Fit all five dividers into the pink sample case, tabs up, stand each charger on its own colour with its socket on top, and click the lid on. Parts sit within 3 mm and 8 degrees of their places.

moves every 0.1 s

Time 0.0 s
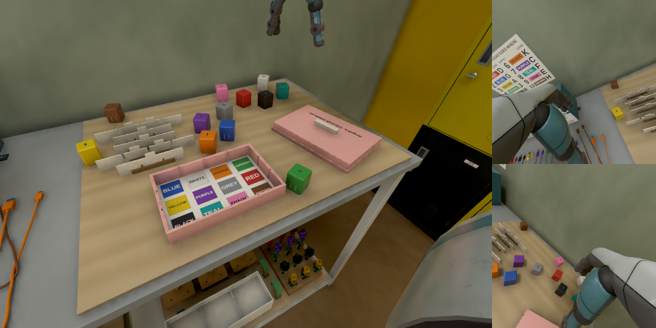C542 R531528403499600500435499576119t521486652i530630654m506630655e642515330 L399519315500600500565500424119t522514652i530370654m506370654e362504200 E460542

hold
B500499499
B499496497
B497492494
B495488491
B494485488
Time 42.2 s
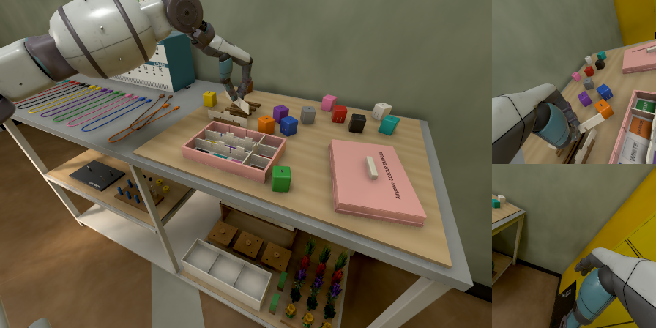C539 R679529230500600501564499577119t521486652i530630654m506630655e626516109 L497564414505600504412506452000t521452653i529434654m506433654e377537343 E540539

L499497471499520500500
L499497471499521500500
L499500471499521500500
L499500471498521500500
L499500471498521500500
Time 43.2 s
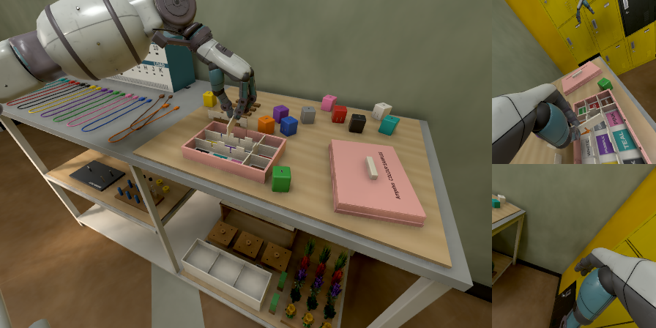C539 R679529230500600501564499577119t521486652i530630654m506630655e626516109 L496564384506600500403506523000t521452653i529434654m506433654e374536340 E540539

L500506472499520501500
L500509476499516501500
L500513480498512500500
L500513488498507500500
L500511495
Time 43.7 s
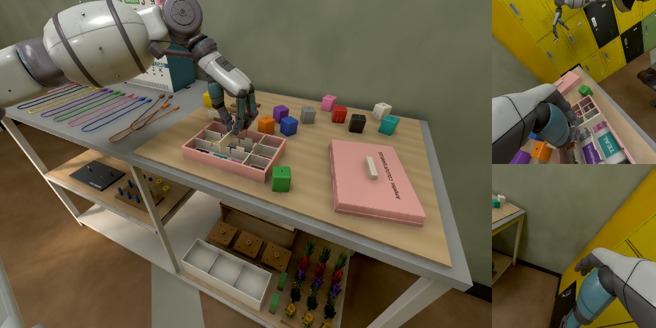C539 R679529230500600501564499577119t521486652i530630654m506630655e626516109 L496568375506600498410506544000t521452653i529434654m506433654e374537341 E540539

L500507500
hold
L500501500
hold
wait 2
L500501501498499501500
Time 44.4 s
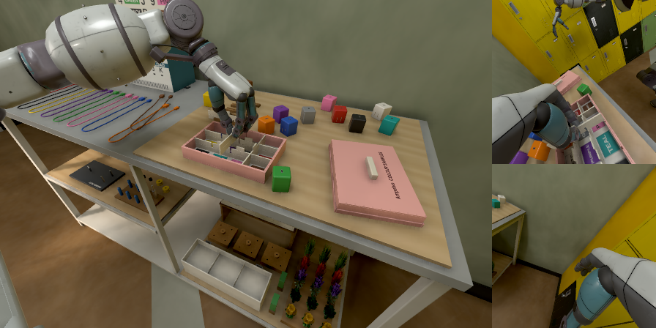C539 R679529230500600501564499577119t521486652i530630654m506630655e626516109 L496570374505600497410506543000t521452653i529434654m506433654e374538341 E540539

L500503501497498502500
L500505501497499502500
L500505501498500502500
L501503502499500501500
L501502503
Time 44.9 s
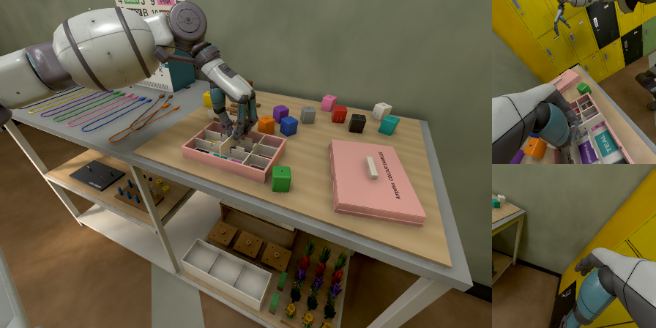C539 R679529230500600501564499577119t521486652i530630654m506630655e626516109 L496572375503600493409505542000t521452653i529434654m506433654e376538342 E540539

L501502502
L500502501501500499500
L500503500503500499500
L499503499504500498500
L499503498
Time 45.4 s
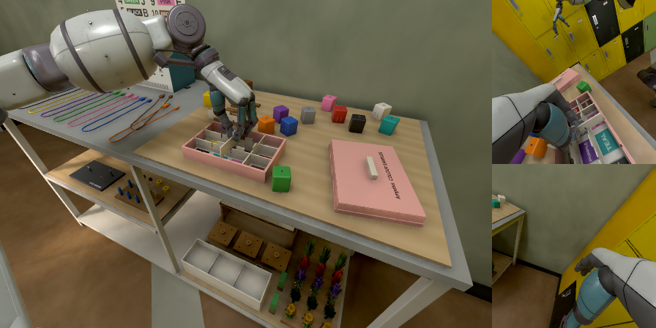C539 R679529230500600501564499577119t521486652i530630654m506630655e626516109 L496573375505600497409505542000t521452653i529434654m506433654e374538341 E540539

L499503499502500499500
L500502499
hold
hold
hold
L500504500
